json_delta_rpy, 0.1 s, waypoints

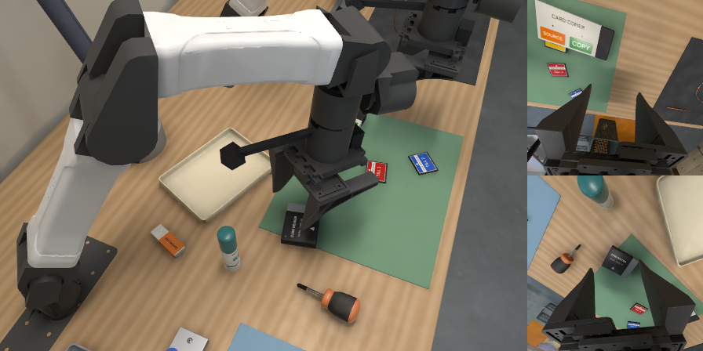R 331 -71 886, -3 -15 -99, -79 60 -7, 75. L 399 239 913, -4 0 -100, 0 100 0, 75. Camera 452 -402 1417, -27 54 -80, 92 40 -3

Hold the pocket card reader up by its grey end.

{"right": {"position": {"x": 5.9, "y": 15.0, "z": -7.7}, "rotation": {"roll": -1.7, "pitch": 2.4, "yaw": 16.1}}}
